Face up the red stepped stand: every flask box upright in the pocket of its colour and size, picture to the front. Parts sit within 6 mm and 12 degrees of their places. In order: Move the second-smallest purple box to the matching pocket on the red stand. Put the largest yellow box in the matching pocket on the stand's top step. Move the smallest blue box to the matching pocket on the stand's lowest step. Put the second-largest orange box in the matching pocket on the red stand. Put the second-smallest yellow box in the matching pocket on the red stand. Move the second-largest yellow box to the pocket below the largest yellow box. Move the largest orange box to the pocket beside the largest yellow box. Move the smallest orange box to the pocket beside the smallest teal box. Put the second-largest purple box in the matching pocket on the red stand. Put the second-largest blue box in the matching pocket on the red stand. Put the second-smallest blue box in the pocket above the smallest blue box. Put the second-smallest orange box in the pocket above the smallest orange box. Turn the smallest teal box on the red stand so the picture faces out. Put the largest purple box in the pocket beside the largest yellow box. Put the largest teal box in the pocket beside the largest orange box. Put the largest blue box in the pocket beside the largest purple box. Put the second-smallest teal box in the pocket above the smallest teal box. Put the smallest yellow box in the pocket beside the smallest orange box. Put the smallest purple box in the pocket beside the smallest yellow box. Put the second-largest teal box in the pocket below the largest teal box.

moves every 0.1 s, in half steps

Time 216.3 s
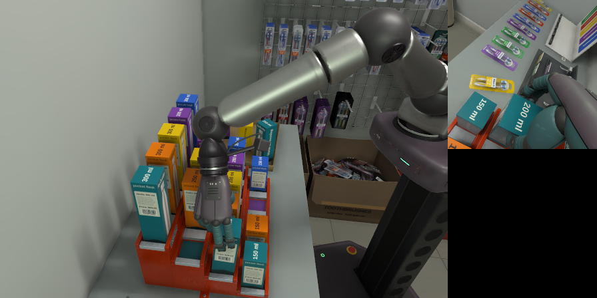C535 R509627358518598506490508401047t514514624i524576625m506576625r490543556l478542551e577532392

R480512506498500486500
R484510506498500486500t502519497i499491499
R490508506498500490500
hold
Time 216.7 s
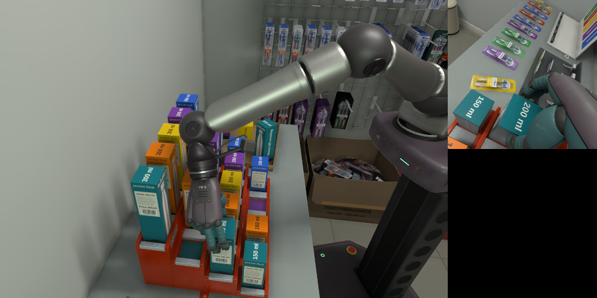C535 R506629358525597506491508401047t515514624i524577626m506576625r490543556l478542551e572539394

hold
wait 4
R500498504
R500498506
hold
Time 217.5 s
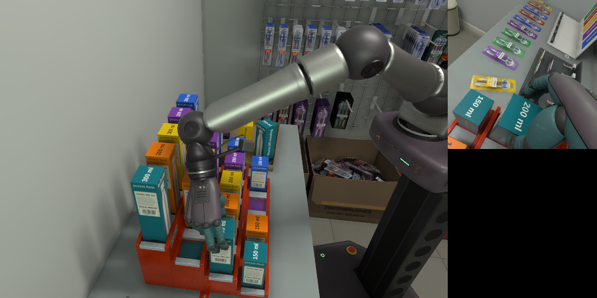C535 R506629358526597505491508401047t515514624i524577626m506576625r490543556l478542551e571540394

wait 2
Rt501515498i499492499m500492498
Rt500506500i500497500m500497500
R502496504t500499500i500501500m500501500
R502490504t500497500i500503500m500503500
R502472506500500502500t500496500i500505500m500505500
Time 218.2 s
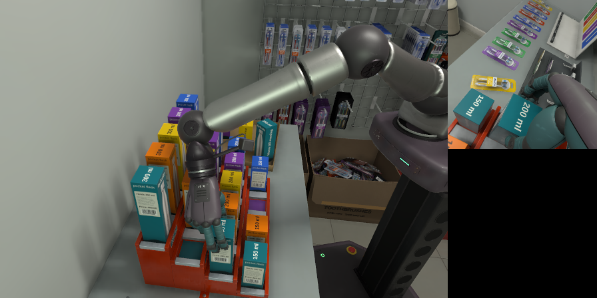C535 R506629359526597505491508401053t515511624i524579626m506579625r490543556l478542551e571540395

R504450508t500489500i500512500m500512500r500499502l500499501
R508432524500500504500t500492500m500510500r500498506l501498505
R512426544500500506500t500496500i500506500r500499504l500499504
R517428572502500508500r500499507l501498504e534434520
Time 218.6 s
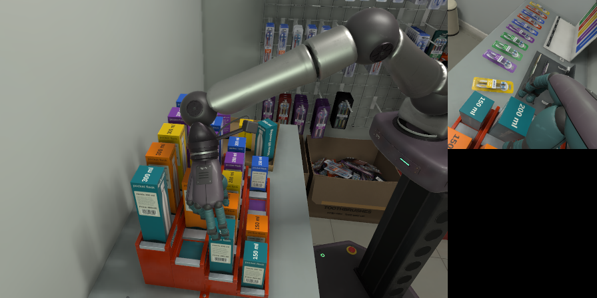C535 R507618363523597505491508401071t515503625i524590626m506590625r490541560l478540555e574533396

R523434594502500510500l501498503
R529446614502500508500r500499504l501499503
R531458630502500508500r500500502
R531472640502500508500e526450546
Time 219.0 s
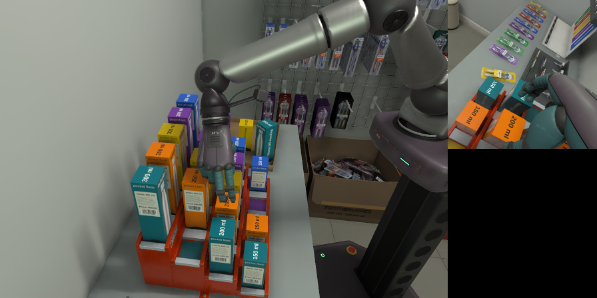C535 R511610382518598506490508401071t515503625i524590626m506590625r490540566l479539558e580521402

R531482644502500508500l500500501
R533490644502502508500
R533496644502500508500
R531502644502500508500e508480548
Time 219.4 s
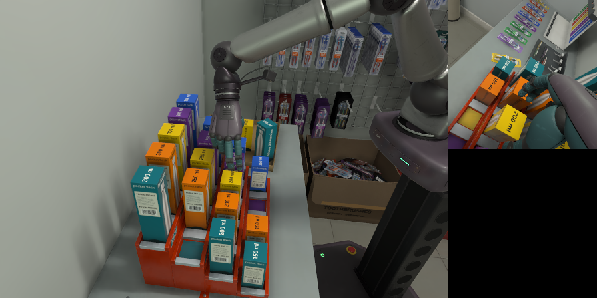C535 R515608406513599507489509401071t515503625i524590626m506590625r490540566l479539559e584514411

R531508644504500508500e502488548
R529512644504500508500e496494548
R529514644502500508500e492498552
R529518644502500508500
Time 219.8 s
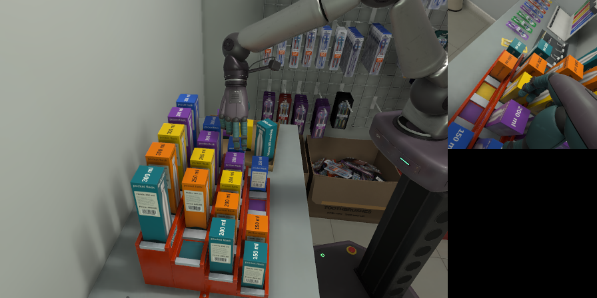C535 R519610430508599509489509401071t515503625i524590626m506590625r490540566l479539559e584513419

R529522644
R527526642502500506500
R525530642e473526564
R523536640502500506500e469534566
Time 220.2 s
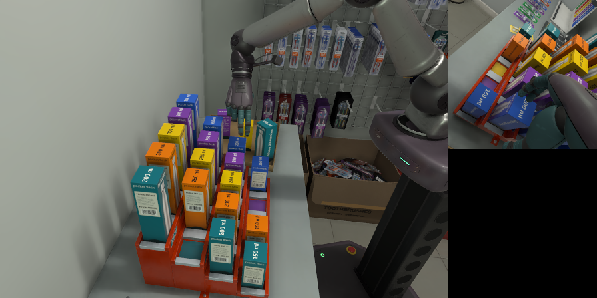C535 R523615454504599509488510401071t515503625i524590626m506590625r490540566l479539559e580515430

R521542638e467542570
R519550636502500504500e467550576
R519556634e467558580
R517560630e469564582
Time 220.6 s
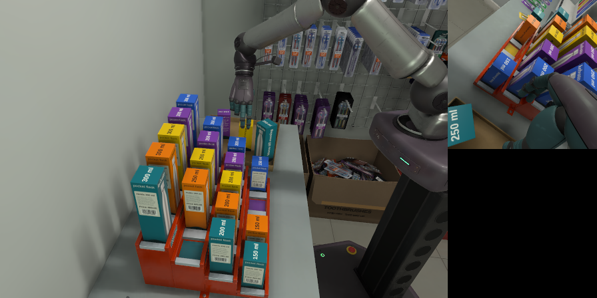C535 R526623477503599510488510401071t515503625i524590626m506590625r490540566l479539559e575522442

R515562624502502502500e473568584
R513560614e479568580
R513558604e485568576
R511550586500500502500e489562564
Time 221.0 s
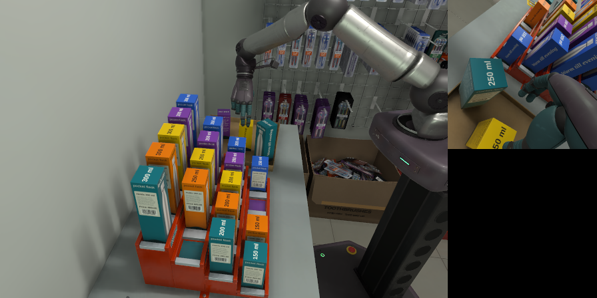C535 R527634496502599510487510401071t515503625i524590626m506590625r490540566l479539559e571534456

R509542566
R506526540
hold
hold
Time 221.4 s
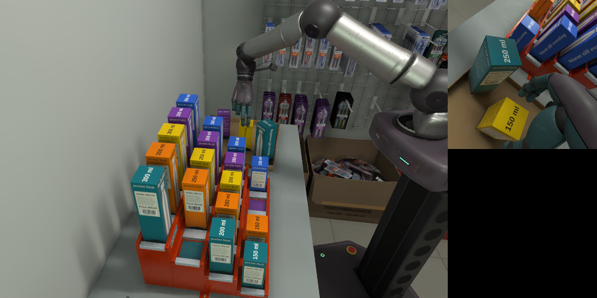C535 R528638503502600510487510401071t515503625i524590626m506590625r490540566l479539559e570541463

hold
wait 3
R504496496
hold
hold
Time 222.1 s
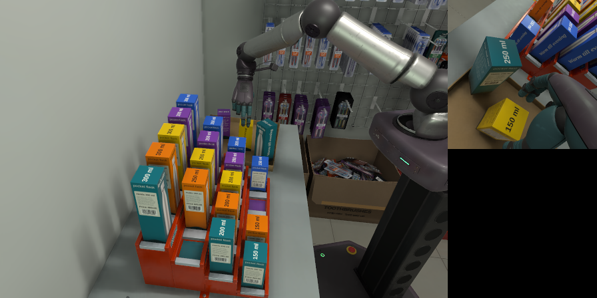C535 R528638503502599510487510401071t515503625i524590626m506590625r490540566l479539559e570540463

hold
R502498498
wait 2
R502516498t500504500i499497500m500495500
R502534498
R502550498t500504500m500495500
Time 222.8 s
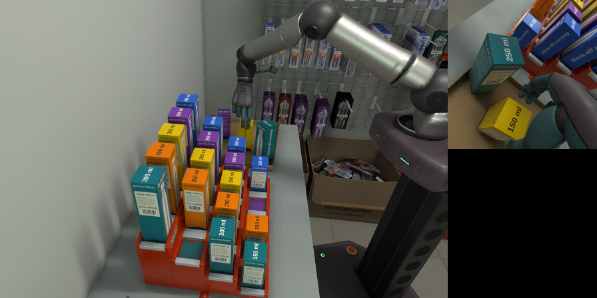C535 R528641502502599510487510401065t515507625i523588626m506585625r490540566l479539559e570541463

R502550500t500504500i500497500m500495500
R502538498t500504500m500495500
R502524498t500504500i500497500m500495500
R502510498502498502500t500504500i500497500m500495500
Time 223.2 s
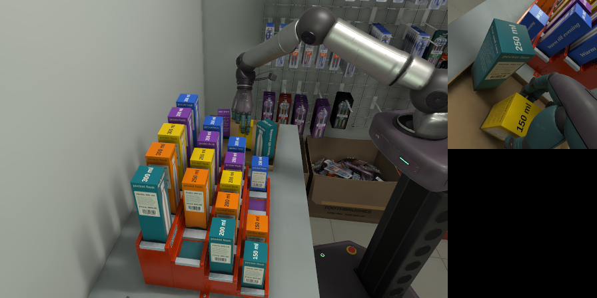C535 R528648502502600510487510401056t515511625i523584626m506580625r490540566l479539559e569545465

Rt500504500i500497500m500495500
Rt500504500i500496500m501500500
R502500498500500500500t500499500i500496500m500501500
Ri500495500
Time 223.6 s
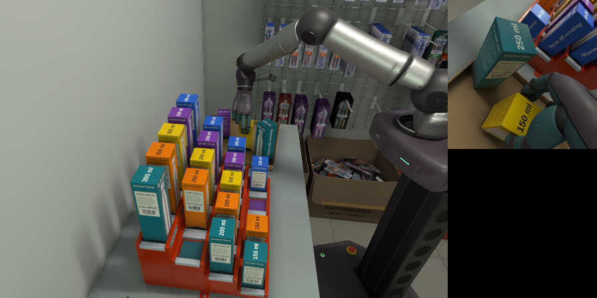C535 R528648502501599510488510401052t515512625i523580626m506579625r490540566l479539559e569546464

R502498498i500495500
R504490500i500494500
R504482500t500505499i500498499m500497499
R504464500t500514499i500496499m500494499r500500498l500501498
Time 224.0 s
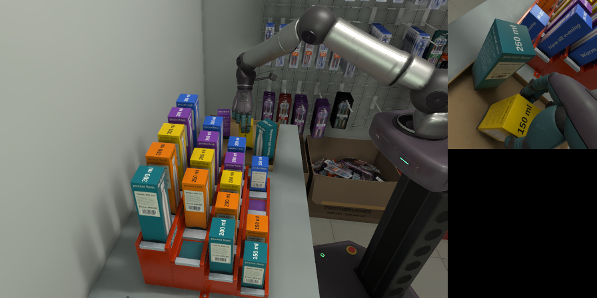C535 R528647503501599510488510401050t515512624i524577626m506578625r490540566l479539559e569545464

R502450498t501521497i499492498m500491498r500500497l501500497
R502450498i499490498l501501497e504476486
R502462498t501519497i499488498m500490498r500500497l501501497
R500478498r500500497
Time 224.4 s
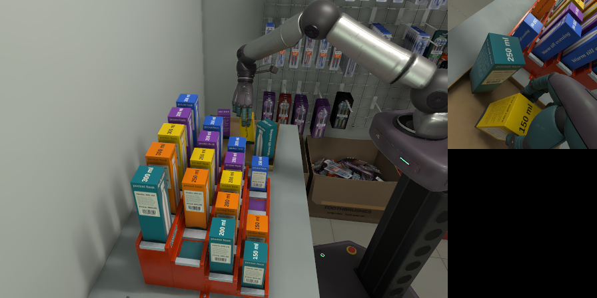C535 R528640502501599510488510401047t515514624i524577625m506577625r490540562l479540555e570541463

Rr500500497l500500498
Rt502519497r500500497l500500498
hold
Rr500501497l500501498
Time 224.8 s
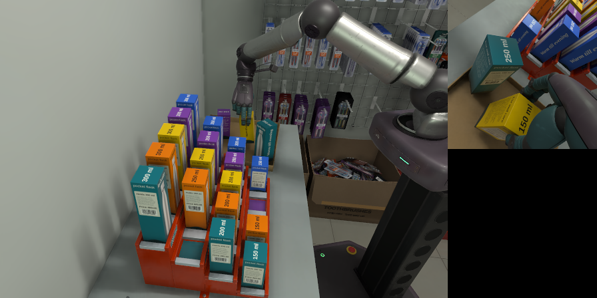C535 R528639502501599510488510401047t515514624i524577625m506577625r491540559l479540553e570541462

hold
R502486498500506500500
R500466498500518500500r499501499l500501499
R496440498500534500500
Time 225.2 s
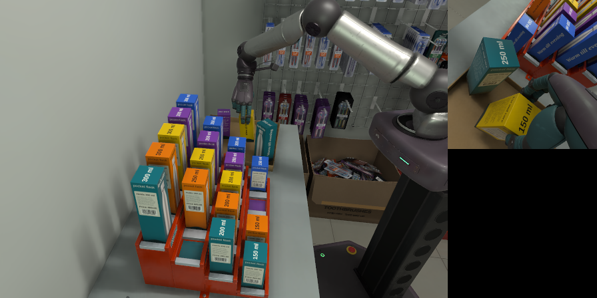C535 R528636502502599510482510402047t516514624i524577625m506576625r490542557l478541551e570539462

R494418496500552500500
R492402490500562500500r500501499
R494392482500570500500e536418450
R496388472500570502500e541412434
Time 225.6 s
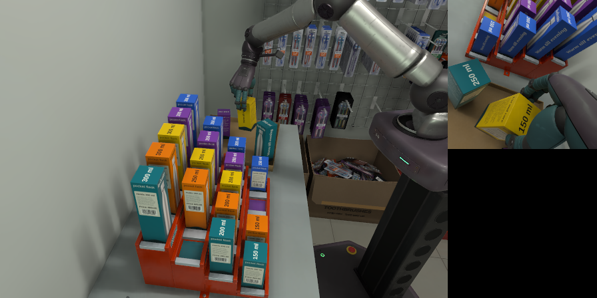C535 R527621501506599509449510414047t516514624i524577625m506576625r490543556l478542551e575528457

R500388462500572502500e547410422
R506394448500572502500
R513406434500572500500
R519424420500572500500
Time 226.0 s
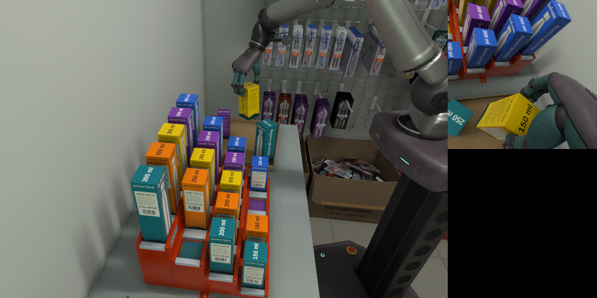C535 R527604492508599506419510442047t516514624i524577625m506576625r490543556l478542551e584512444

R523442406500572500500
R529460392500572500500
R531476382500572502500e605438395
R533490376500570502500e609450403
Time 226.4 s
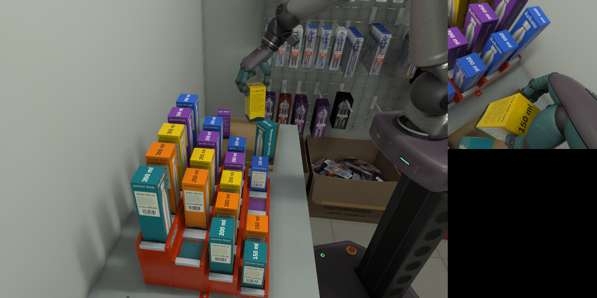C535 R532597474509600503402510481047t516514624i524577625m506576625r490543556l478542551e600500426

R531502372500570500500
R529512372500568500500e601472429
R525520374500566500500e585482435
R519528374500564500500e561498423
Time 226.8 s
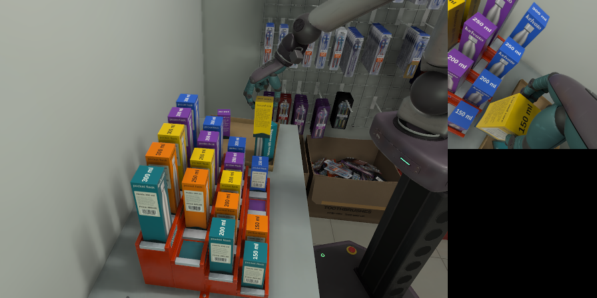C535 R537600453510599499402510520047t516514624i524577625m506576625r490543556l478542551e617494413

R515536374500564500500e537522386
R511542372502566502500e519554340
R507550372502570502500
R503556374502572502500
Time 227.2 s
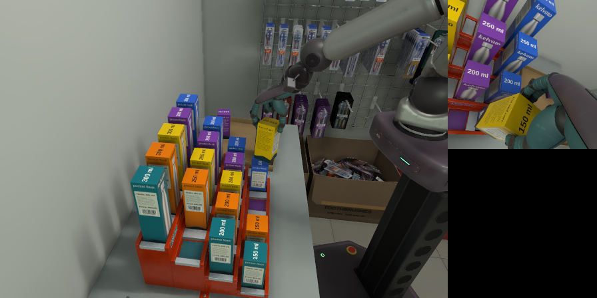C535 R539608432509600496417509555047t516514624i524577625m506576625r490543556l478542551e622501390

R499564380500572502500
R497572388500572502500
R493578400500572502500
R489580412500574500500
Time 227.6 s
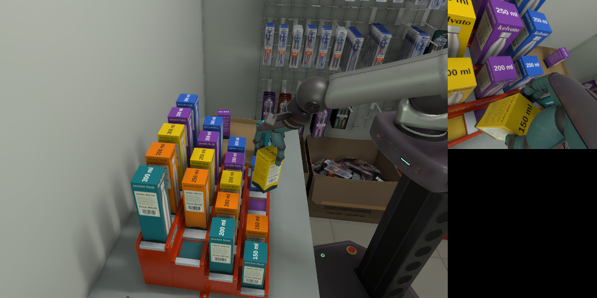C535 R538620413506600494446508584047t516514624i524577625m506576625r490543556l478542551e624528359

R483580426500574500500
R481580438500574500500
R480574452500572500500
R482568462500568500500
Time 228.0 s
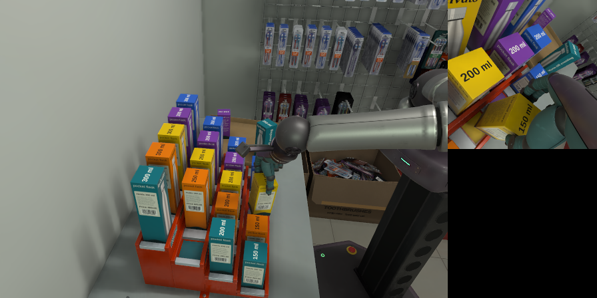C535 R534633402503600493485508599047t516514624i524577625m506576625r490543556l478542551e620550349

R484554474500560500500
R486542482498546500500e460554502
R492524490498528500500e472532504
R498510498498514500500
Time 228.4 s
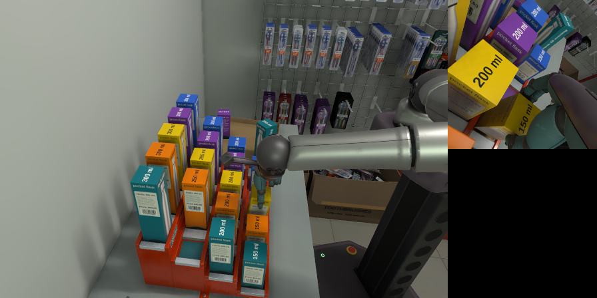C535 R532640398501600492511508599047t516514624i524577625m506576625r490543556l478542551e612561349

hold
hold
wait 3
R500498504
R500498506
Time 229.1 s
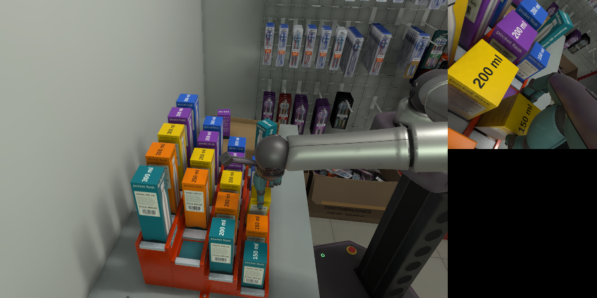C535 R532640399501600492512508599047t516514624i524577625m506576625r490543556l478542551e612561349

hold
hold
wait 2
R502502502
R502506502
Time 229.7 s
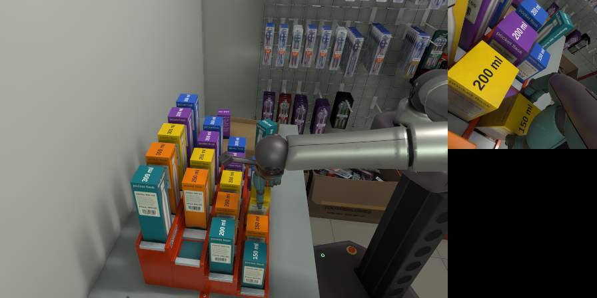C535 R532640399501600492512508599047t516514624i524577625m506576625r490543556l478542551e611561349

R504510502
R504510502
R510508500
R514506500
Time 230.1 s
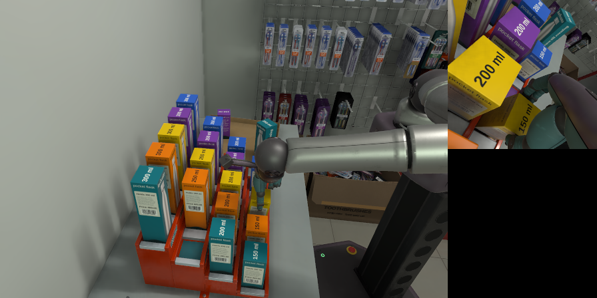C535 R532642399501600492512508599047t516514624i524577625m506576625r490543556l478542551e611562349

R510506502500500496500
R500508504500500492500
R490512504500500488500
R484514504498500486500
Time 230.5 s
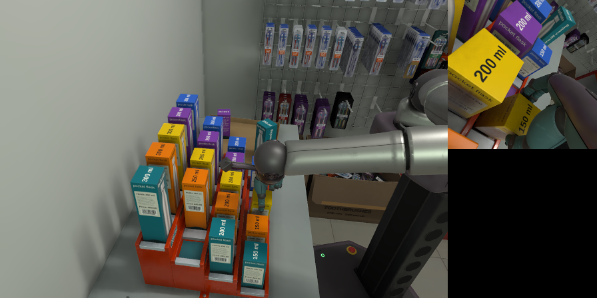C535 R533644399505600492512508599047t516514624i524577625m506576625r490543556l478542551e610562349

R484512504498500488500
R488508504498500490500
R492504504498500494500
R498502502
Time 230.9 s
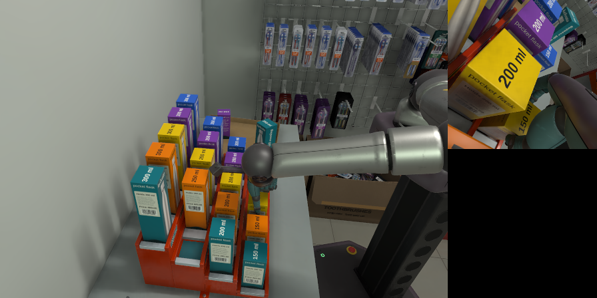C535 R530646399511599491513508599047t516514624i524577625m506576625r490543556l478542551e604564352

Ri499489499m500490497
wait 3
Rt501515498i499492499m499493498
Rt500505500i500497500m500497500
R502496502t500499500i500501500m500501500
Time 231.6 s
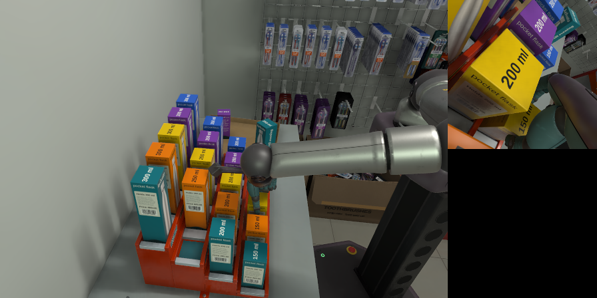C535 R530646399511599491513508599049t515513625i524577626m506577625r490543556l478542551e604563352

R502490500t500497500i500503500m500503500
R500474500500498500500t500496500i500505500m500505500
R502456506500494500500t500495500i500508500m500507500r500500503l500499504
R506438526502488500500t500498500i500505500m500505500r500499504l500499503e516470498
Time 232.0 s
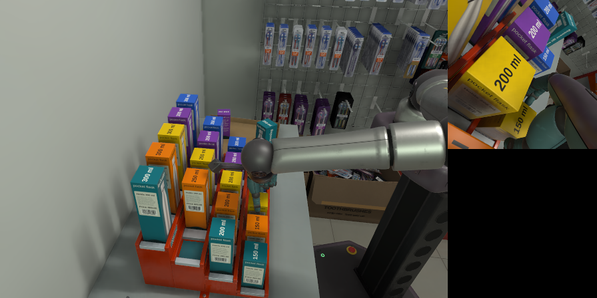C535 R530642399512599491511508599061t515508625i524584626m506583625r490542558l478541553e605561352

R510428552502484500500i500502499r500498507l501498506e518462500
R513422582504476502500t500501500r500499504l500499503e518456502
R515422606506470502500r500500503l500500503
R515428622506464504500t500501500r500500502l500500502
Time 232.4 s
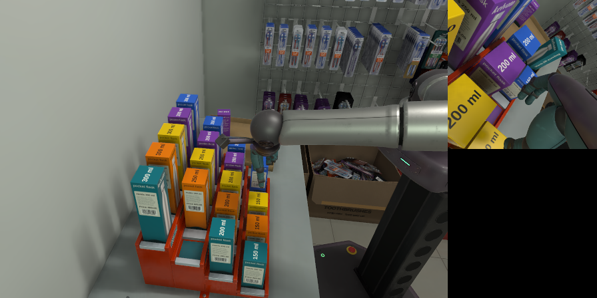C535 R532629413512599495496506600061t515509625i524584625m506585625r490541563l478540557e608554352

R515436630508458504500r500500502
R511446636508454504500r500500502
R507456640508450506500l501500501
R497472642508446506500r500499501e467420558
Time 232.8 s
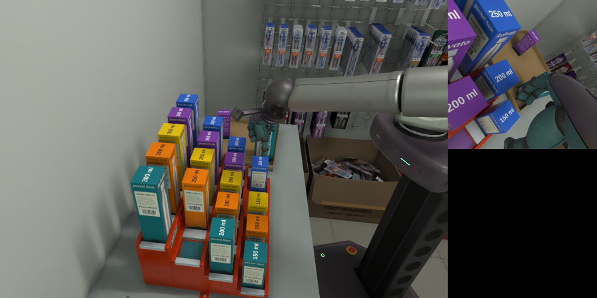C535 R533620435510600501470502595060t515509624i524584625m506585625r490541565l479539559e607542357

R489486644508442508500
R479504644508438510500
R473512640508438512500
R473514618508446512500
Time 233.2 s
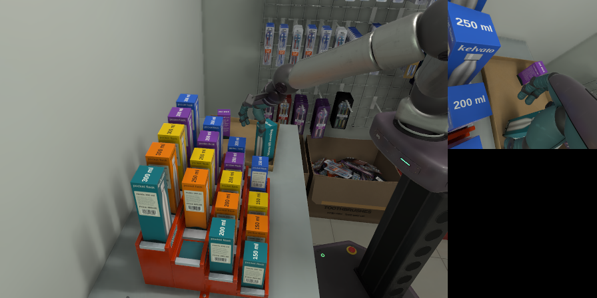C535 R529621459504600507439497579060t515509624i524584625m506585625r490540566l479540559e597524377

R477510592506456510500
R481510572504464508500
R481510564502468508500
R481508564502470508500
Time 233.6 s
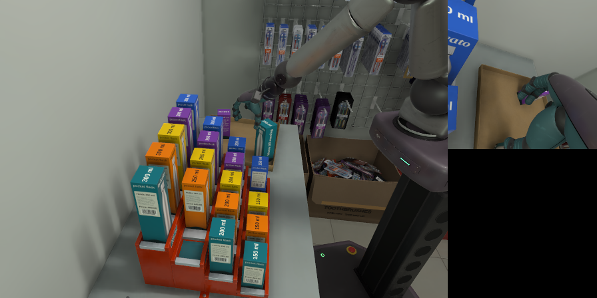C535 R525624471498600510424492564060t515509624i524584625m506585625r490540566l479540559e592509407

R479508562500470508500e510466684
R479508562500470508500e518480676
R481508562500472508500e522492668
R481510564500472508500e527504660
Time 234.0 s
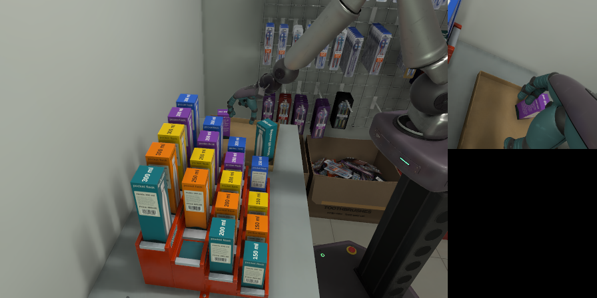C535 R522625481493599510414489550060t515509624i524584625m506585625r490540566l479540559e593505436

R479512568500470508500e534518666
R477516574500466508500e542532674
R475516582498464508500
R473520592498462508500
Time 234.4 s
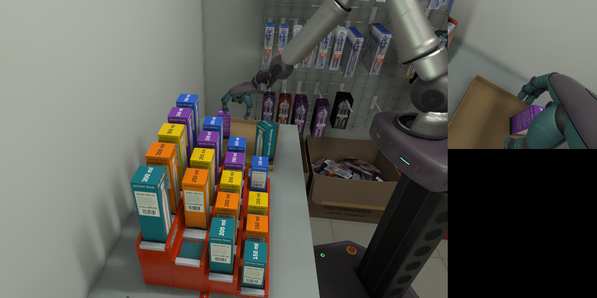C535 R517628493488599508406486532060t515509624i524584625m506585625r490540566l479540559e599509464

R469526604498460508500
R465532616498460508500
R463536628496460510500
R467536624496466510500
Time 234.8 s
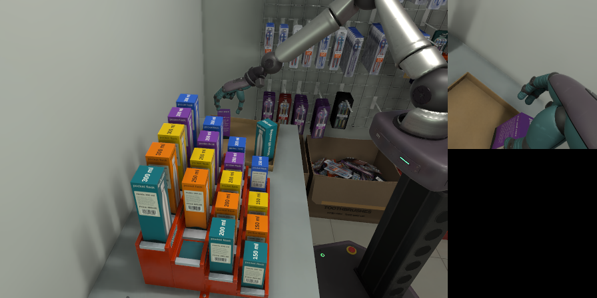C535 R510633512482598503402482510060t515509624i524584625m506585625r490540566l479540559e613529496

R475536610496472508500
R483530576498480506500
R492520538
hold
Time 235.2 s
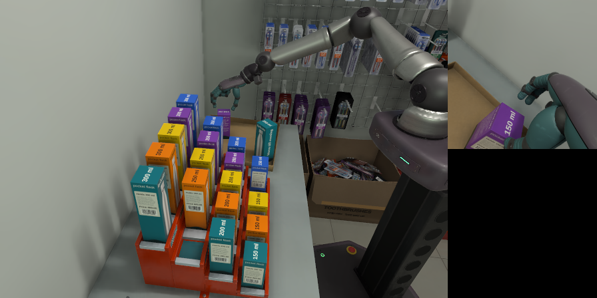C535 R507638524479598500402479499060t515509624i524584625m506585625r490540566l479540559e622554511

hold
R502500498
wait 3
R502498496
R502498492
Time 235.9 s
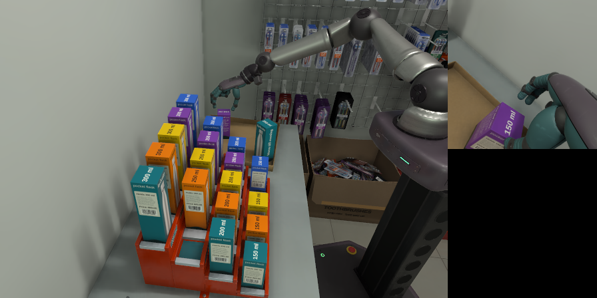C535 R507638524479598500402479499060t515509624i524584625m506585625r490540566l479540559e622555512

hold
hold
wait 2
R502508498t500498500i500502500m500502500
R502518498
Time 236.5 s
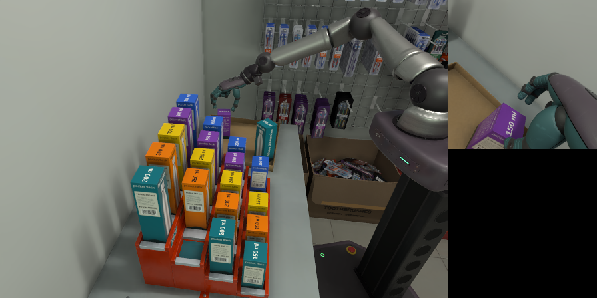C535 R507638524479598500402479499061t515509624i524585625m506585625r490540566l479540559e622555512

R502532498500498500500
R502538498
R502536498
R502528498
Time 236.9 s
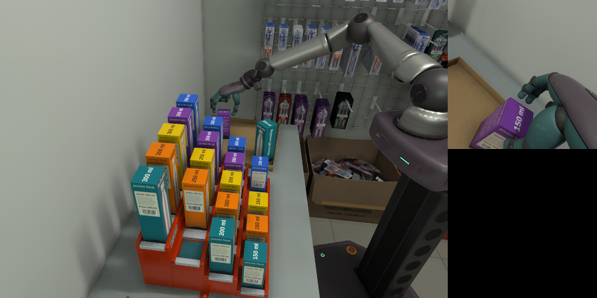C535 R507643524479598499402479498064t515507624i524586625m506586625r490540566l479540559e622559513

R502516498
hold
hold
hold
R502500498t500505500i500494500m500495500
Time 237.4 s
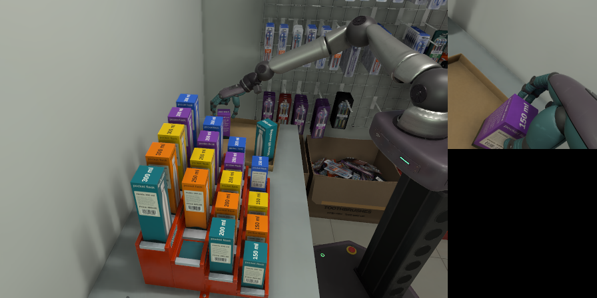C535 R507647524479598499402479498064t515507624i524586625m506586625r490540566l479540559e621561513

R502502498
Rt500505500i500494500m500495500
Rt500504500i500495500m500495500
Rt500504500i500495500m500495500
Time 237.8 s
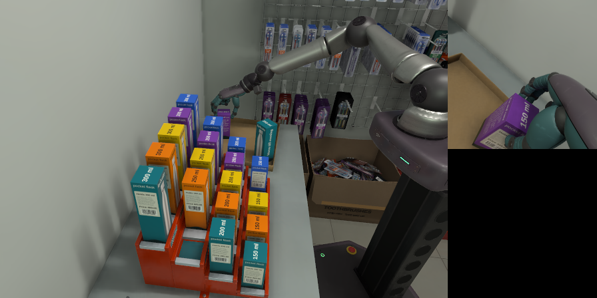C535 R507647524479598499402479498052t515512625i524580625m506580625r490540566l479540559e621561513

Rt500499500i500501500m500495500
Rt500504500i499499500m500499500
Rt500512499i499495500m500497499r500501498l500500498
R502492500t501520497i499491499m500493498r500500497
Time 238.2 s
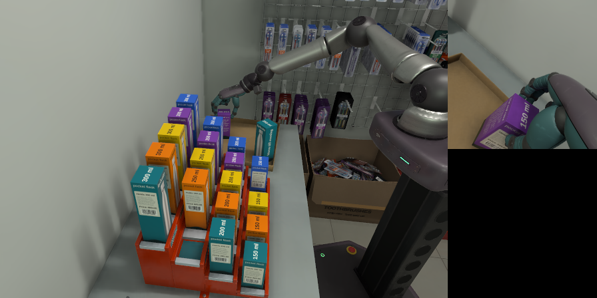C535 R507647524479598499402479498050t515514625i523578625m506579625r490541565l479540558e621561513

R502482498t501519497i499491499m500491498r500500497l500500497
R502464498t501520497i499489499m500489498r500500497
R502450498r500500497l501501498
R502450500r500500497l501501498
